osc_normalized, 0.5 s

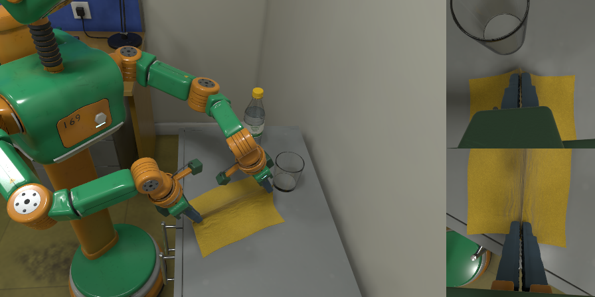R 430 70 53, 16 42 -89, 94 -34 1, 3. L 505 268 52, 16 42 -89, 94 -35 0, 2. Camera 760 -264 738, -45 57 -69, 76 65 5

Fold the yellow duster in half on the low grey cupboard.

[0.065, 0.002, 0.432, 0.010, -0.007, -0.076, 0.87, 0.132, -0.021, 0.434, 0.005, -0.009, -0.076, 0.86]
